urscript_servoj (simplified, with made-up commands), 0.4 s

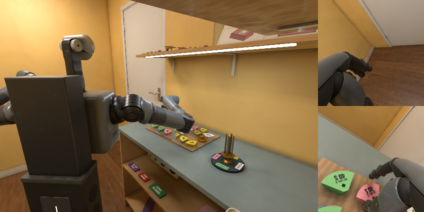R joints 27 62 -19 95 78 -64 -10, 625 -333 53, -3 7 -100, 85 53 1, 74, tips 17 36 124, 29 102 125, 6 150 104, -18 103 121. L joints -31 75 55 131 84 -82 23, 416 444 245, 0 -1 -100, -100 -1 0, 96, tips 17 13 122, 29 -106 123, 6 -107 125, -18 -107 121. Torso joints 588. Base. Camera -580 -383 495, 97 6 -25, 6 -100 -1
right: servoj([0.4776, 1.0750, -0.3333, 1.6611, 1.3536, -1.1197, -0.1808])
right: rq_move(59)
right: set_thumb([0.017, 0.036, 0.124])
right: set_index([0.029, 0.102, 0.125])
right: set_middle([0.006, 0.150, 0.104])
right: set_ring([-0.018, 0.103, 0.121])
left: servoj([-0.5346, 1.3021, 0.9627, 2.2938, 1.4691, -1.4364, 0.3990])
left: rq_move(0)
left: set_thumb([0.017, 0.013, 0.122])
left: set_index([0.029, -0.106, 0.123])
left: set_middle([0.006, -0.107, 0.125])
left: set_ring([-0.018, -0.107, 0.121])
set_torso([0.588])
set_base([0.000, 0.000, 0.0000])

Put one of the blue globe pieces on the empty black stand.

right: servoj([0.4608, 1.0481, -0.3552, 1.6439, 1.3263, -1.0841, -0.1938])
right: rq_move(55)
right: set_middle([0.006, 0.153, 0.102])
set_base([0.000, 0.000, -0.0001])
